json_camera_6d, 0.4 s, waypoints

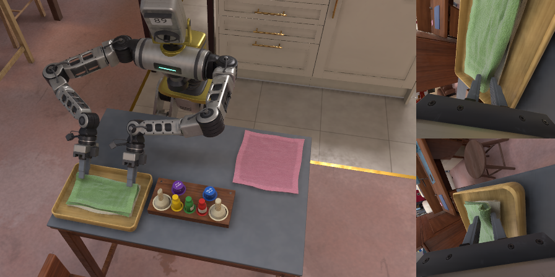R -476 138 1522, -13 98 11, 17 -9 98, 24. L -289 166 1491, -13 98 12, 17 -10 98, 20. Base. Camera 1300, -3 -63 -77
{"right": {"position": [-0.476, 0.138, 1.522], "rotation": [-0.976, -0.149, 0.159, 0.173, -0.091, 0.981], "gripper": 0.024}, "left": {"position": [-0.289, 0.166, 1.491], "rotation": [-0.976, -0.147, 0.159, 0.174, -0.096, 0.980], "gripper": 0.020}, "base": [0.000, 0.000, 0.000]}

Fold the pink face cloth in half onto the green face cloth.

{"right": {"position": [-0.474, 0.131, 1.525], "rotation": [-0.976, -0.148, 0.158, 0.173, -0.091, 0.981], "gripper": 0.024}, "left": {"position": [-0.287, 0.158, 1.495], "rotation": [-0.976, -0.147, 0.159, 0.174, -0.094, 0.980], "gripper": 0.020}, "base": [0.000, 0.000, 0.000]}
